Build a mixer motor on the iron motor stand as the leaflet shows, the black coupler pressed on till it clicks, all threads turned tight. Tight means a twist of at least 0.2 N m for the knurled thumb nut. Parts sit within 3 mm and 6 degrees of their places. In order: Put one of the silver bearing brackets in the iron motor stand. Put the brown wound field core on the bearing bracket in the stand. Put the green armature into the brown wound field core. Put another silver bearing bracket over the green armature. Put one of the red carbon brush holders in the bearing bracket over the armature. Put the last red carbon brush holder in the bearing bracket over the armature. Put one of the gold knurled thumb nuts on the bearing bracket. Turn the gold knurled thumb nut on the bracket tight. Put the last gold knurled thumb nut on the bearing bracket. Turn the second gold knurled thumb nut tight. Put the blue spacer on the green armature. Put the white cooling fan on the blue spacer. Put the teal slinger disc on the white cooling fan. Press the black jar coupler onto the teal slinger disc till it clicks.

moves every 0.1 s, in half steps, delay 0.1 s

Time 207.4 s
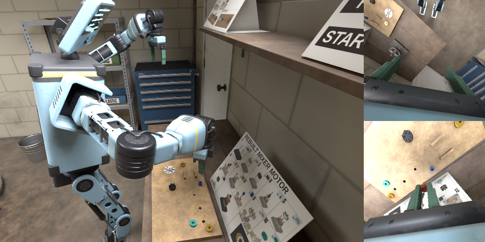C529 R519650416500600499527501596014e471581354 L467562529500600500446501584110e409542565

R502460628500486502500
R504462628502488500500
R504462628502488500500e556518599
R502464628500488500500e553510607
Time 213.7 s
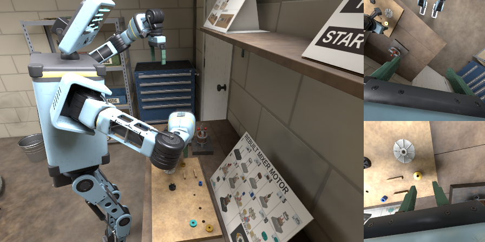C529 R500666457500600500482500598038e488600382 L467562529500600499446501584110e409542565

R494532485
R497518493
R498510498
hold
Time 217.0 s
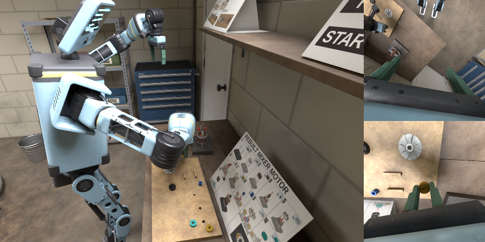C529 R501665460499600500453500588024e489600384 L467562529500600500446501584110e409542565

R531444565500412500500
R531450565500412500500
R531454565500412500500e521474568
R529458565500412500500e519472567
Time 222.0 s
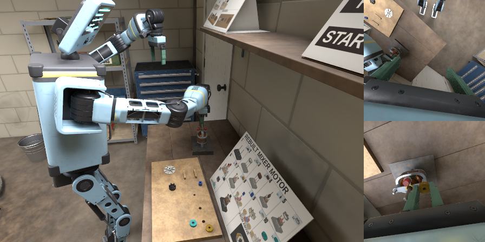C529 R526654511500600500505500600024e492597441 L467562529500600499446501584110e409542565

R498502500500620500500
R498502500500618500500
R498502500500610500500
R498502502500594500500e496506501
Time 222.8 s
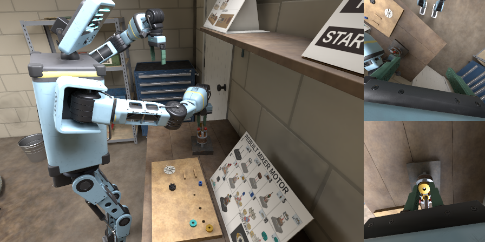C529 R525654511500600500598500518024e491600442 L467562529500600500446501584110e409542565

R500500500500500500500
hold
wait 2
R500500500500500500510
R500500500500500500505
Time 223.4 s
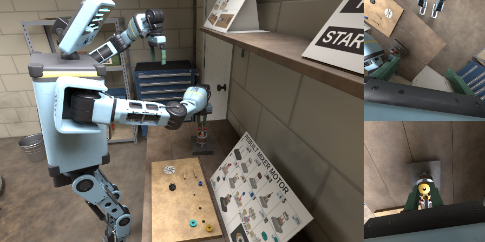C529 R525654511500600500599500517033e491600442 L467562529500600499446501584110e409542565

R500500500500498500500
R500502500500476500500
R500502502500448500500
R500502500500418500500
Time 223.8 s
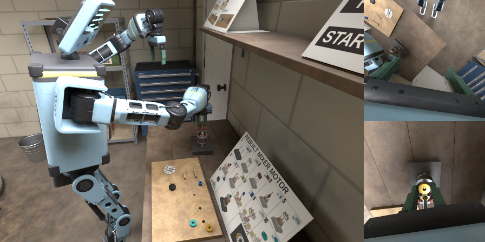C529 R525654511500600500596500529029e491600442 L467562529500600500446501584110e409542565

R500502500500396500500
R500502500500384500500e505488497
R500500500500380500500
R500498500500380500500
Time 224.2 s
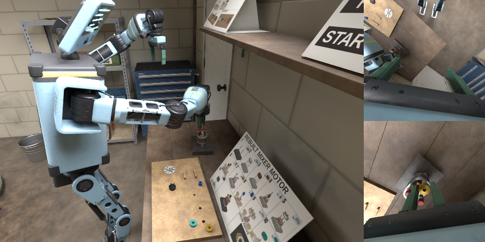C529 R525654511500600500537500593029e491598441 L467562529500600499446501584110e409542565

R500500500500380502500
R500500500500380500500
R500500500500380500500e504486499
R500500500500380500500
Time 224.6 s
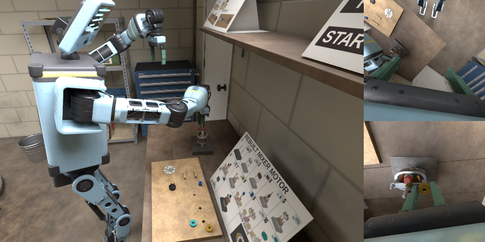C529 R525654511500600500451500587029e492596441 L467562529500600499446501584110e409542565

R502500500500380500500
R500502500500380500500
R500500500500380500500
R500498500500380500500e504488499
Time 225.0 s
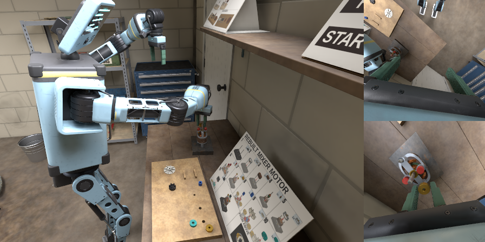C529 R525654511500600500401500516029e492595441 L467562529500600499446501584110e409542565

R500500500500380500500
R500500500500380500500
R500500500500380500500
R500500500500380500500e502490498
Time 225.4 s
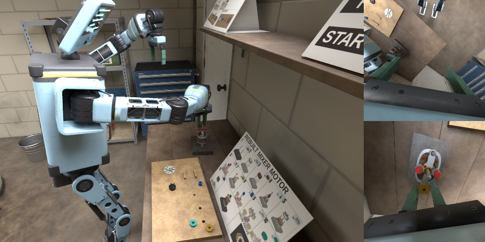C529 R525654511499600500426499433029e493593441 L467562529500600499446501584110e409542565

R500500500500380500500
R500498500502382500500
R500500500502384500500
R500502500500384500500
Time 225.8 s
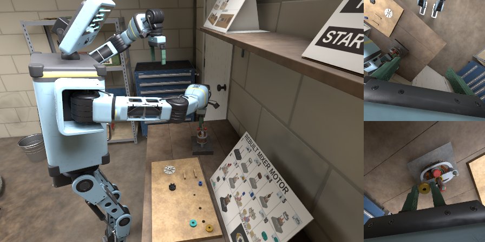C529 R525654511499600500494500400029e493592441 L467562529500600499446501584110e409543565

R500502500500384500500e500490502
R500500502500398500500
R500498500500418498500
R498500500500446500500
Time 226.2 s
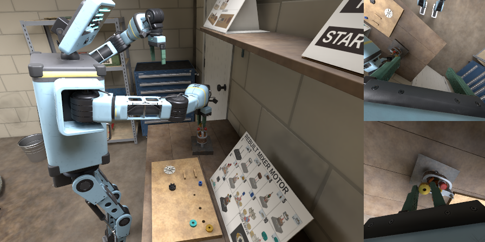C529 R525654511499600500566500425029e493591441 L467562529500600500446501584110e409542565

hold
R502500500500496500500
hold
R500500500500500500483
hold
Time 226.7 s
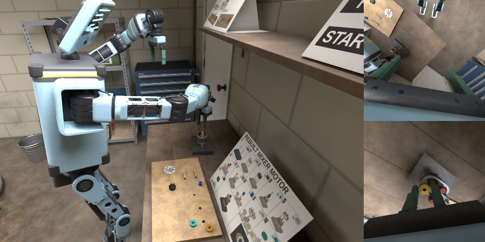C529 R525654511500600500578500438029e493591441 L467562529500600499446501584110e409542565

hold
R500500500
hold
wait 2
R500500500500518500500
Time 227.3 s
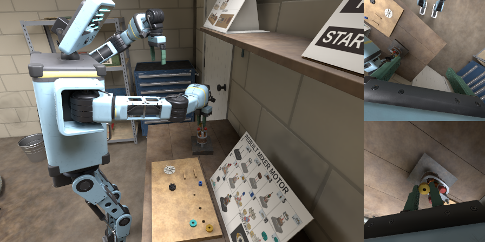C529 R525654511500600500578500438024e493591441 L467562529500600499446501584110e409542565

R500500500500546500500
R500500500500574500500
R500500500500598500500e500500500
R500500502500610500500
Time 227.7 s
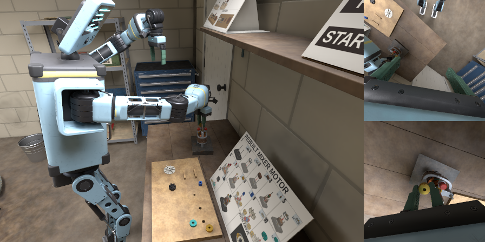C529 R525654511500600500555500416024e493592441 L467562529500600499446501584110e409542565

R500500500500614500500
R500500500500616500500
R500500500500618500500
R500500500500618500500e500500500
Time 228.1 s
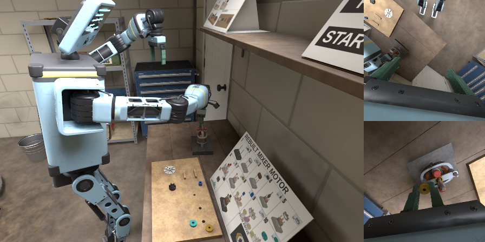C529 R525654511500600500464500407024e493593441 L467562529500600499446501584110e409542565

R500500500500620500500
R500500500500620500500
R500500500500620500500
R500500500500620500500
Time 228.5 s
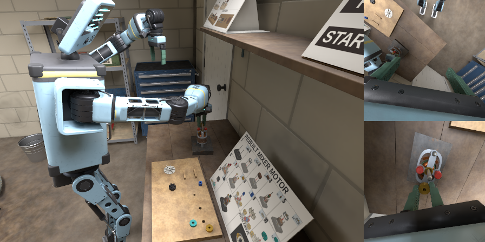C529 R525654511500600500405500469024e493594441 L467562529500600499446501584110e409542565

R500500502500622500500e498502502
R500500500500622502500
R500502500500620500500
R500502500500620500500
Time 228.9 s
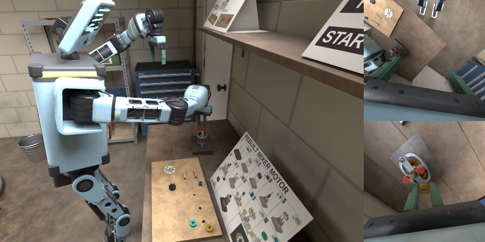C529 R525654511500600500411500546024e492595441 L467562529500600500446501584110e409542565

R500502500500620500500e498506500
R500502500500620500500
R500502500500620500500
R500502500500620500500
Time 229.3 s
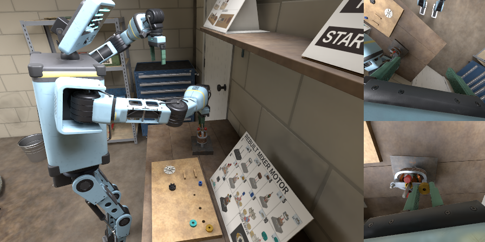C529 R525654511500600500491500600024e492597442 L467562529500600499446501584110e409542565

R500502500500620500500e498508500
R500502500500620500500
R500502500500620500500
R500502500500610500500
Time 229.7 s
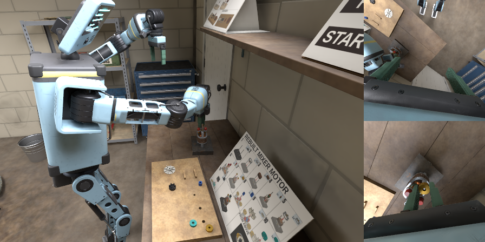C529 R525654511500600500564500577024e491599442 L467562529500600499446501584110e409543565

R500502500500592500500e498504500
R500502500500562500500
R500502500500530500500
hold
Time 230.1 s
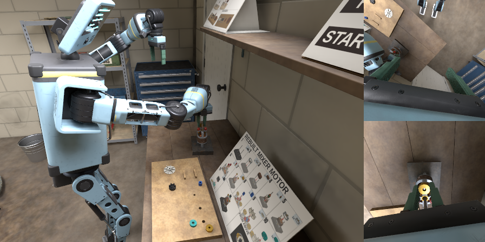C529 R525654511500600500598500520024e491600442 L467562529500600500446501584110e409542565

hold
R500502500500498500510
R500502500500498500505
hold
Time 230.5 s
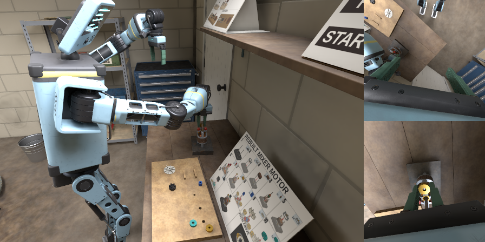C529 R525654511500600500599500517033e491600442 L467562529500600499446501584110e409543565

hold
R500498500500498500500
R500498500500474500500
R500500500500446500500
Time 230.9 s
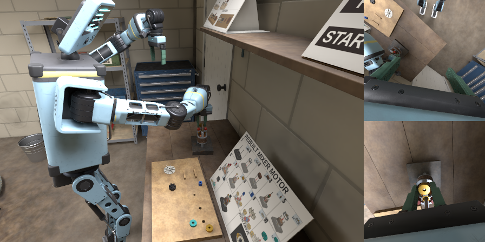C529 R525654511500600500598500517029e491600442 L467562529500600499446501584110e409542565

R500500500500416500500
R500500500500392500500
R500498500500382500500
R500498500500380500500e505484497
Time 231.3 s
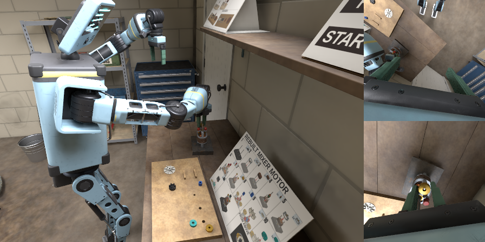C529 R525654511500600500564500577029e491599442 L467562529500600499446501584110e409542565

R500498500500380500500
R500498500500380500500
R500502500500380502500
R500500500500380500500
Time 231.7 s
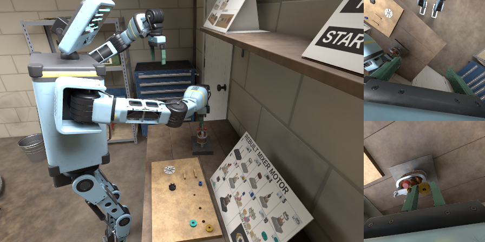C529 R525654511500600500480500598029e492597442 L467562529500600499446501584110e409542565

R500498500500380500500e505488497
R500500500500380500500
R500500500500380500500
R500500500500380500500
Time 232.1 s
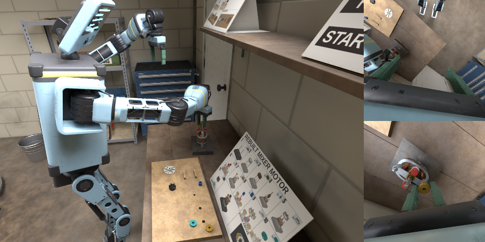C529 R525654511500600500411500546029e492595441 L467562529500600499446501584110e409543565

R500498500500380500500e502488500
R500500500500380500500
R502500500500380500500
R500502500500380500500
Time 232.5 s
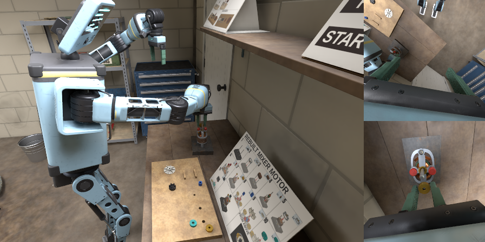C529 R525654511500600500409500459029e493593441 L467562529500600500446501584110e409542565

R500500500500382500500e502492498
R500500500500384500500
R500500500500386500500
R500500500502386500500
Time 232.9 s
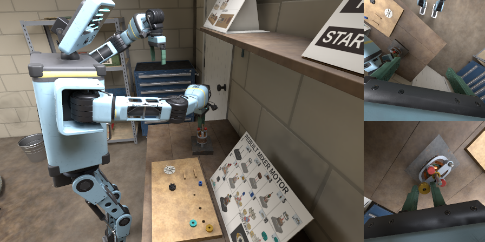C529 R525654511500600500463500407029e493592441 L467562529500600499446501584110e409542565

R500500500502386500500e502492498
R500500500500386500500
R500500502500398498500
R498500502500416500500
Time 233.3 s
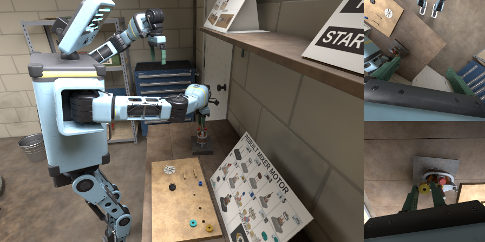C529 R525654511499600500553500415029e493591441 L467562529500600500446501584110e409542565

R500500500500446500500
R500498500500476500500
hold
R500500500
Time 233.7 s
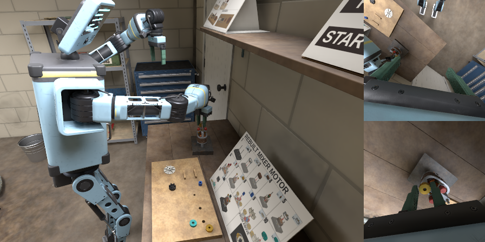C529 R525654511500600500578500438029e493591441 L467562529500600499446501584110e409542565

R500500500500502500483
hold
hold
hold
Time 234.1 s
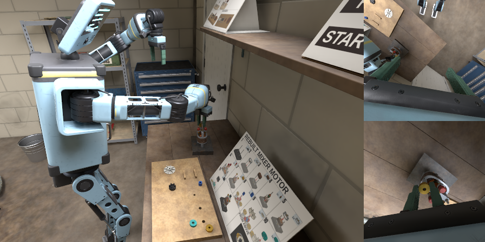C529 R525654511500600500578500437024e493591441 L467562529500600499446501584110e409542565

hold
R500500500502518500500
R500500500502546500500
R500500500500576500500e502498500
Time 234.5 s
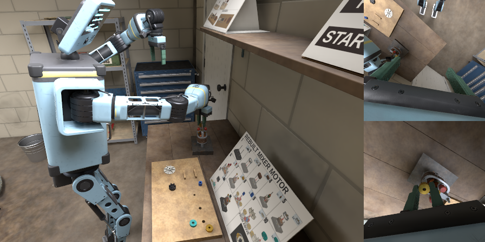C529 R525654511500600500567500426024e493591441 L467562529500600499446501584110e409542565

R500500500500600502500
R500500500500612502500
R500500500500614500500
R500500502500616500500e498502500
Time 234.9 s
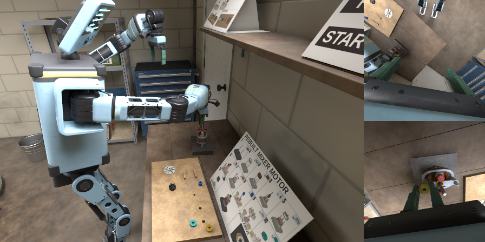C529 R525654511500600500494500400024e493592441 L467562529500600499446501584110e409542565

R500502502500618500500
R500502500500618500500
R500502500500620500500
R500502500500620500500e500502500
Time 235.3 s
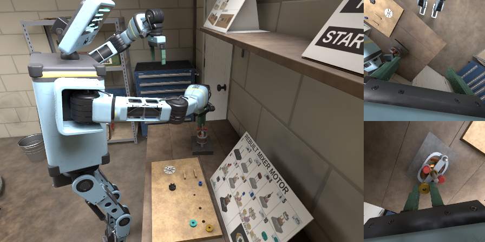C529 R525654511500600500426500432024e493593441 L467562529500600500446501584110e409542565

R500502500500620500500
R500502502500620502500
R500502502500620502500
R500502500500620500500
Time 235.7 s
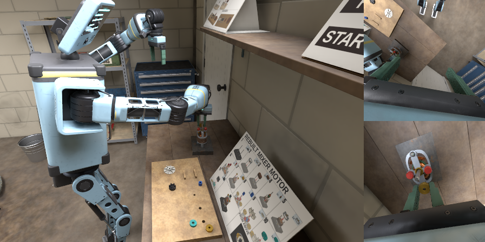C529 R525654511500600500401500515024e493594441 L467562529500600499446501584110e409542565

R500502500500620500500e500504498
R500502500500620500500
R500502500500620500500
R500502500500620500500
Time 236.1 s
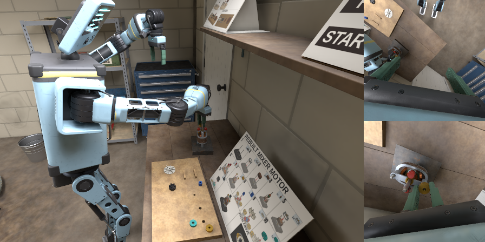C529 R525654511500600500450500587024e492595441 L467562529500600499446501584110e409543565

R500502500500622500500
R500502500500622500500e498504502
R500502500500620500500
R500502500500620500500
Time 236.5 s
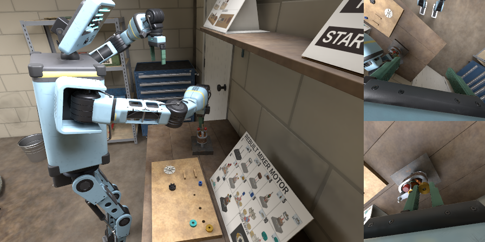C529 R525654511500600500537500593024e492598441 L467562529500600500446501584110e409542565

R500502500500620500500
R500502500500610500500
R500502500500592500500e498504502
R500502500500566500500
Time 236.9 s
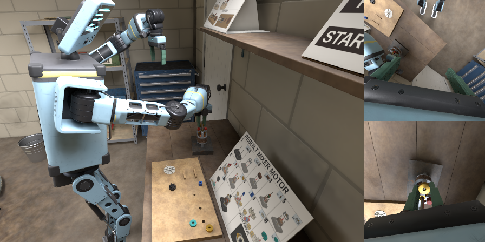C529 R525654511500600500594500535024e491600442 L467562529500600499446501584110e409542565

R500502500500532500500
hold
hold
R500502500500498500510
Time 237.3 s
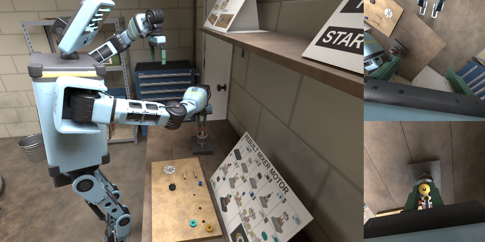C529 R525654511500600500599500514024e490600442 L467562529500600499446501584110e409542565

R500502500500498500505
hold
hold
R500498500500496500500
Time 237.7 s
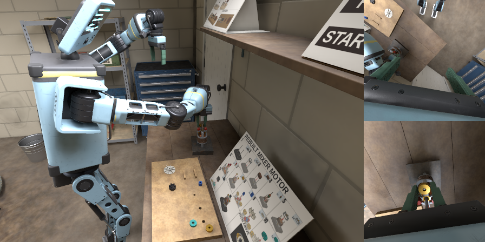C529 R525654511500600500599500514029e490600442 L467562529500600499446501584110e409542565

R500500500500474500500
R500500500500444500500
R500500500500414500500
R500500500500392500500
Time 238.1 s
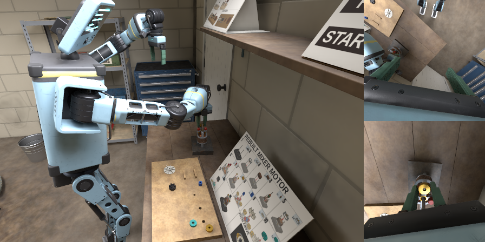C529 R525654511500600500591500542029e491600442 L467562529500600499446501584110e409542565

R500500500500382500500e507488497
R500500500500380500500
R500500500500380500500
R500500500500380500500
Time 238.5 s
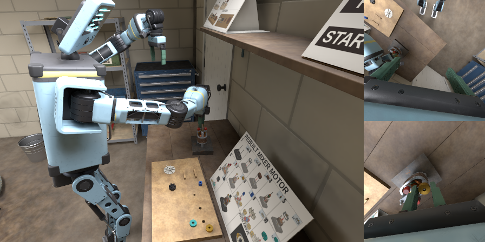C529 R525654511500600500515500599029e492598441 L467562529500600499446501584110e409542565

R500500500500380500500e502486498
R500500500500380500500
R502498500500380500500
R500502500500380500500
